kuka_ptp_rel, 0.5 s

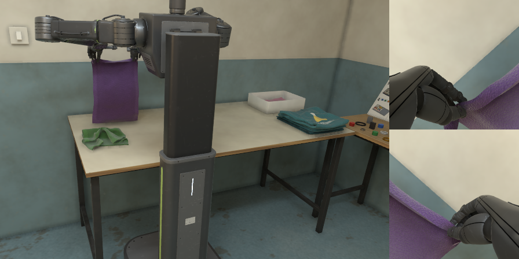R joints 102 12 -116 106 30 -79 114, 568 31 362, 44 0 -90, 90 -1 44, 2, tips 13 46 102, 17 60 105, 3 61 105, -11 55 102, -23 57 92. L joints 89 60 -101 118 20 -57 84, 588 223 369, 43 0 -90, -90 1 -43, 0, tips 13 -30 105, 23 -41 105, 3 -43 106, -11 -38 102, -23 -40 91. Torso joints 872. Base. Camera -1188 534 658, 83 -43 -36, -44 -90 6

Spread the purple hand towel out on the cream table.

R: PTP_REL {A1 8.71, A2 12.02, A3 -6.70, A4 9.57, A5 -10.54, A6 2.35, A7 3.20}
R: GRIP(0.0)
L: PTP_REL {A1 1.72, A2 -11.61, A3 3.10, A4 0.86, A5 -6.32, A6 -12.72, A7 5.00}
